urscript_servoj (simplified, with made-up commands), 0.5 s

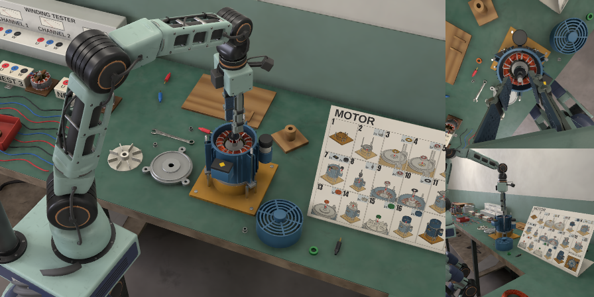R joints 48 14 31 100 -8 69 21, 444 -168 238, 0 0 -100, -60 -80 0, 38. Torso joints 296. Camera -557 -752 1358, 58 36 -73, 51 -86 -2
servoj([0.8424, 0.2380, 0.5384, 1.7390, -0.1314, 1.1988, 0.3709])
rq_move(185)
set_torso([0.296])

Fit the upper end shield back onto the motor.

servoj([0.7472, 0.0827, 0.5718, 1.8539, -0.0452, 1.2230, 0.6076])
rq_move(111)
